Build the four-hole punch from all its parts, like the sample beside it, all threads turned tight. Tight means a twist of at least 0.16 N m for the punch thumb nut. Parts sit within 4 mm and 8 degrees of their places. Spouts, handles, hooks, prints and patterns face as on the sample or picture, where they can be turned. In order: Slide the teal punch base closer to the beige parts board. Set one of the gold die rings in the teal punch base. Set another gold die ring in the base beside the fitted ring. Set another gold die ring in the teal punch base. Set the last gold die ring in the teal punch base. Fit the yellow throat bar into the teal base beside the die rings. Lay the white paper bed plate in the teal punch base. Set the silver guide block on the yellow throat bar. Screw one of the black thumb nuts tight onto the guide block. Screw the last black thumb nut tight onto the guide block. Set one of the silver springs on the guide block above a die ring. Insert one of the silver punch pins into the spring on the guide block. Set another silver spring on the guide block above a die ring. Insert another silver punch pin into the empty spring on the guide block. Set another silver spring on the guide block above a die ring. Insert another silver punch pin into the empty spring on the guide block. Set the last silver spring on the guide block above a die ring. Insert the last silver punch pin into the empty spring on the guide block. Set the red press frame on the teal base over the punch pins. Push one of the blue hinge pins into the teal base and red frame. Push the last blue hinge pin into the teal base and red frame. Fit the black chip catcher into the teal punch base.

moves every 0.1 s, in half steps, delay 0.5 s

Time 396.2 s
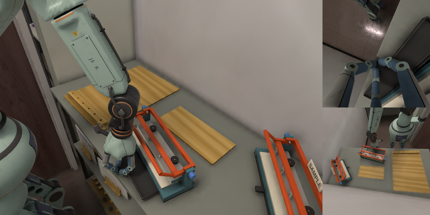C539 R466650355485598491585518550010t500492644i514506646m486507646e431514371

R502500500502500496500
R506502501503502494500
R509504505505502489500m519495489
R509504505505502489500
R506502503505502489500
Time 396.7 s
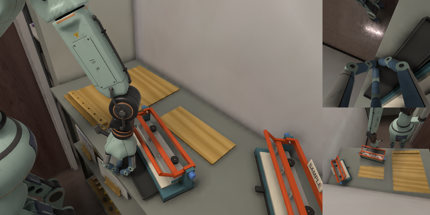C539 R466651355485598491585518550010t500492644i514506646m486507646e431514371

R504502504507502489500
R502502504507502487500
R502502504507504487500
R502500504507504487500
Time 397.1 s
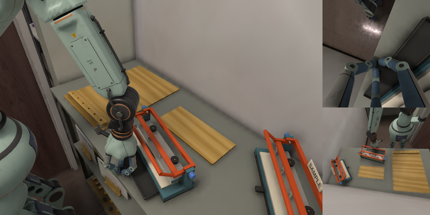C539 R468651355489599493586513549010t500492644i514506646m486507646e431514370

R503500506507502489500
R505500506507502489500
R504500504507502487500
R504500504507502487500
